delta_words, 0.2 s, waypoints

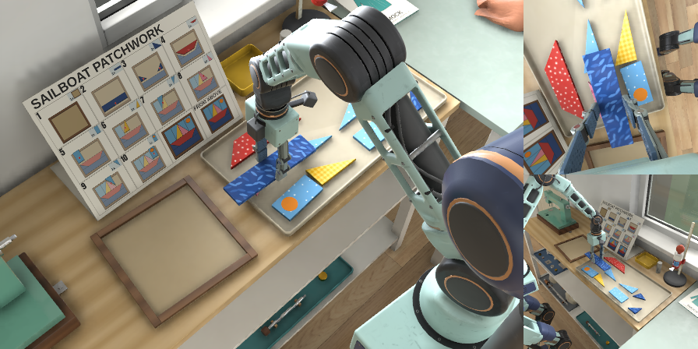R 10 1099 773, 0 100 0, 64 0 -77, 52. Base. Camera 1177, -1 83 56, 100 1 0

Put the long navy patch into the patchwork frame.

R left 36 down 3 near 56 tipaway 0 close 4 B500500500
